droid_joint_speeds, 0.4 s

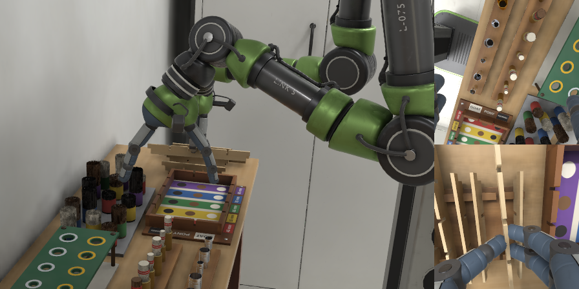R joints 17 -9 99 -33 -79 -106, 391 -364 71, 0 9 -100, -5 99 9, 0, tips 0 -7 144, 12 8 146, -12 8 146. L joints -20 -22 134 -22 -79 -147, 361 161 222, -1 0 -100, 96 26 0, 126, tips 0 75 145, 12 -74 147, -12 -74 147. Torso joints 820. Base. Camera 160 1187 675, 11 -93 -36, -99 -14 5

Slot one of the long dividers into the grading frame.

[-0.11, -0.28, 0.25, 0.12, 0.32, -0.51, 1.00, 0.000, 0.000, 0.000, 0.000, 0.000, 0.000, 0.000, 0.000, 0.000, 0.00, 0.00, 0.00, 0.00, 0.00, 0.00, 0.00, 0.000, 0.000, 0.000, 0.000, 0.000, 0.000, 0.000, 0.000, 0.000, 0.000, 0.000, 0.000, 0.000]
